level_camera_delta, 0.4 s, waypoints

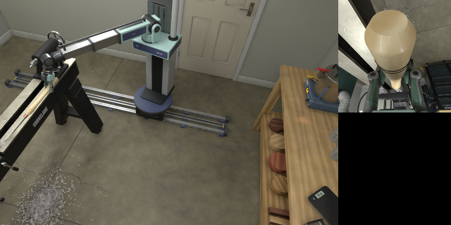R -801 1305 1226, -16 94 -31, 89 0 -46, 31. Base. Camera 1381, 4 78 63, 100 -5 0

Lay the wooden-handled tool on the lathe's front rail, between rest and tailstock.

R474553526538491485490 B500500500
